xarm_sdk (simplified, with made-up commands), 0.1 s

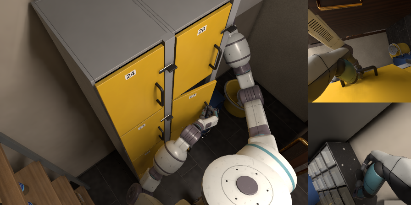R 823 -603 281, 23 -28 -93, 90 43 9, 25, tips 23 27 133, 25 89 135, 9 55 81. L 430 -313 171, 73 -55 -41, 60 80 0, 0, tips 21 -53 152, 30 -65 155, 5 -60 152. Camera 87 263 1442, 39 -26 -88, -60 -80 -4
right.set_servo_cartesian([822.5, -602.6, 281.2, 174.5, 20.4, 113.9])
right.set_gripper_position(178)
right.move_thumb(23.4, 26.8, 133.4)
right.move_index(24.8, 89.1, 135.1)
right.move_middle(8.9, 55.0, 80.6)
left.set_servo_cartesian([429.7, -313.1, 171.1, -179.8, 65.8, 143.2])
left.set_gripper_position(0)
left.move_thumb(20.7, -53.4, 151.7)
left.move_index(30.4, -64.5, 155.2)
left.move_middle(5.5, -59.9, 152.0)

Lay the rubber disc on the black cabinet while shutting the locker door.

right.set_servo_cartesian([852.6, -607.9, 261.5, 178.1, 22.5, 113.3])
right.set_gripper_position(70)
right.move_thumb(23.4, 29.7, 132.4)
right.move_index(25.2, 85.3, 133.7)
right.move_middle(8.9, 55.0, 81.4)
left.set_servo_cartesian([461.8, -317.1, 167.1, -181.0, 68.4, 148.1])
left.move_thumb(25.8, -78.7, 140.6)
left.move_index(27.6, -33.1, 139.3)
left.move_middle(6.3, -54.0, 148.4)
